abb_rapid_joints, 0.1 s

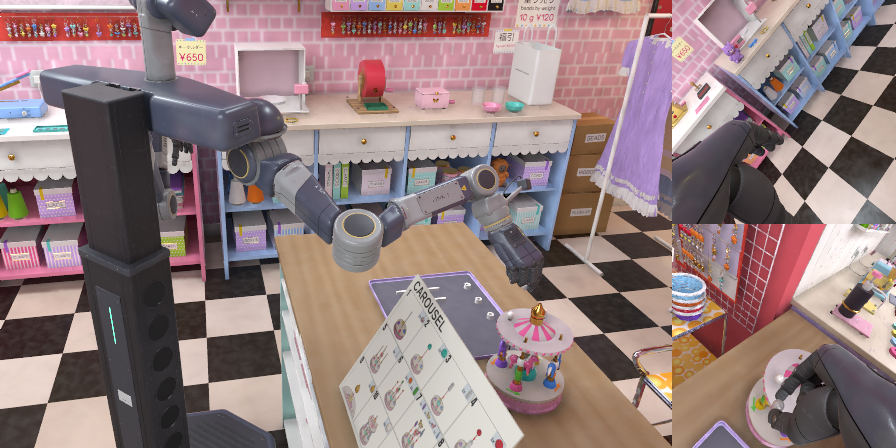R joints 98 74 -74 73 34 -85 93, 297 -751 209, 23 -12 -97, -47 -88 -1, 2, tips 15 34 125, 16 59 126, 6 43 70, -10 40 62, -22 39 56. L joints 21 27 11 122 1 -112 -9, 410 368 219, 0 0 -100, -92 -39 1, 96, tips 15 12 123, 21 -106 124, 4 -106 125, -13 -107 122, -28 -104 102. Torso joints 616. Base. Camera -817 -964 858, 76 47 -44, 54 -84 3
T_ROB_R: MoveAbsJ [97.8,74.3,-74.3,72.6,33.5,-85.3,92.6], vmax, fine, tool0;
T_ROB_R: g_MoveTo 2.2;
T_ROB_R: Set_thumb [15.3,33.8,124.7];
T_ROB_R: Set_index [16.1,58.7,126.1];
T_ROB_R: Set_middle [5.9,43.4,70.0];
T_ROB_R: Set_ring [-10.0,40.4,61.9];
T_ROB_R: Set_little [-21.6,39.3,56.3];
T_ROB_L: MoveAbsJ [20.9,27.0,11.1,122.2,0.8,-112.5,-8.7], vmax, fine, tool0;
T_ROB_L: g_MoveTo 96.0;
T_ROB_L: Set_thumb [15.0,12.0,123.1];
T_ROB_L: Set_index [21.1,-105.7,124.2];
T_ROB_L: Set_middle [4.0,-106.2,125.3];
T_ROB_L: Set_ring [-12.6,-106.9,121.5];
T_ROB_L: Set_little [-28.2,-104.4,102.2];
Set_torso [616.2];
Set_base [0.0,0.0,0.0];

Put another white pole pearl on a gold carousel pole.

T_ROB_R: MoveAbsJ [97.2,76.9,-72.6,64.6,33.7,-84.3,91.8], vmax, fine, tool0;
T_ROB_R: g_MoveTo 0.1;
T_ROB_R: Set_thumb [15.4,38.4,123.6];
T_ROB_R: Set_index [16.7,54.4,124.9];
T_ROB_R: Set_middle [5.8,43.2,70.6];
T_ROB_R: Set_ring [-10.0,40.5,61.6];
T_ROB_R: Set_little [-21.2,39.3,56.8];
T_ROB_L: MoveAbsJ [20.9,26.8,11.1,122.2,0.8,-112.3,-8.7], vmax, fine, tool0;
Set_base [-0.1,-0.1,0.0];
